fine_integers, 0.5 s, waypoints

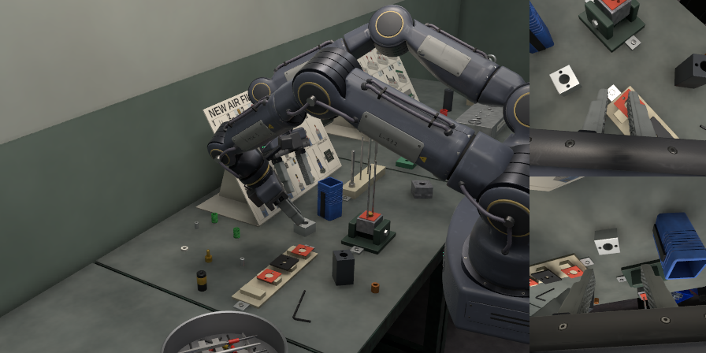R 535 -129 107, -45 20 -87, -42 -91 0, 53. L 496 -8 91, -52 -34 -79, -55 83 0, 22. Base. Camera 77 1126 721, 36 -84 -41, -92 -39 -2
53477,-12949,10650,-28720,6256,7573,5346,49640,-781,9051,7191,-23879,2419,2217,0,0,0

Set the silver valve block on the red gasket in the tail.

53508,-11103,7308,-29136,5416,7267,5346,54805,4634,9034,11366,-22226,4040,2217,4,7,0
